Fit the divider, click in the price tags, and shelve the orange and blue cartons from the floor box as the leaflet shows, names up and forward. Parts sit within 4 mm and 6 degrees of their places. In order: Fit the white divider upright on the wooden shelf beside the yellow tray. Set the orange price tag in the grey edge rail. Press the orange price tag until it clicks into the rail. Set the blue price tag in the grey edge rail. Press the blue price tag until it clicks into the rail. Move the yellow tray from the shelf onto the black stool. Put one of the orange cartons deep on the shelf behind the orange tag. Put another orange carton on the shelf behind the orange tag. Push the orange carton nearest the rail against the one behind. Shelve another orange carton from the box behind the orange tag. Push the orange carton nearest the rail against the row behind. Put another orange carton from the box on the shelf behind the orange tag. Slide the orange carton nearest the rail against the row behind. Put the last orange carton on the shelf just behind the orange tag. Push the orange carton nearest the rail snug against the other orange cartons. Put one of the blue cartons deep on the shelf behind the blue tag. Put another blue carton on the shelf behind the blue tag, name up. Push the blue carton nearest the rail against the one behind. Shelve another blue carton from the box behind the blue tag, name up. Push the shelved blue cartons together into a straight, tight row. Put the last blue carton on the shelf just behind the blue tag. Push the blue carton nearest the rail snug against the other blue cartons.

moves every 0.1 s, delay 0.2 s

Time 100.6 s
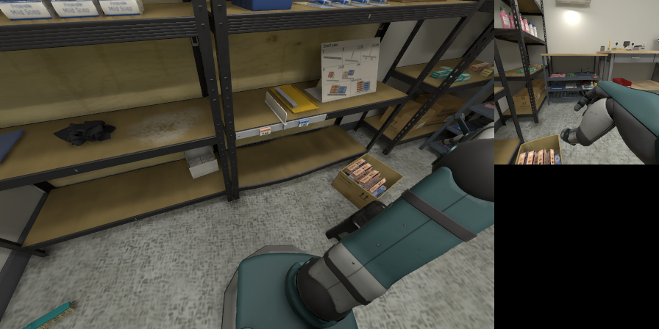C549 R697597362520572567598488484028t515517624i515576625m506543574e584546285 E501549

R525491477500508508500
R514495487500504504500
hold
R501499498500500500500
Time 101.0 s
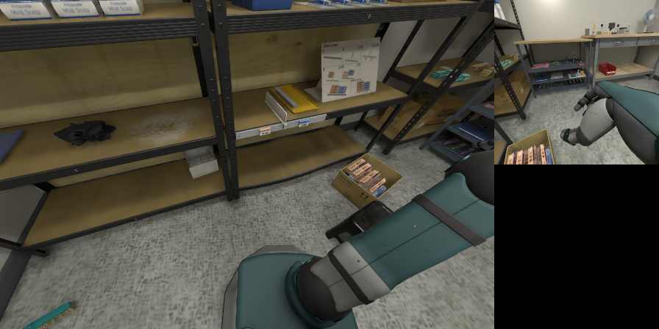C549 R707594353518574565597500474028t515517624i515576625m506543574e591549284 E501549

hold
hold
hold
B500500505
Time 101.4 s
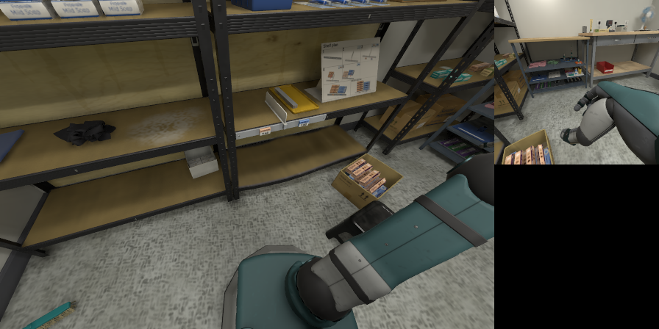C549 R708594352518574565596500473028t515517624i515576625m506543574e591550284 E501549

B500500514
B500500526
R499500501 B500500536
B500500545
B500500553
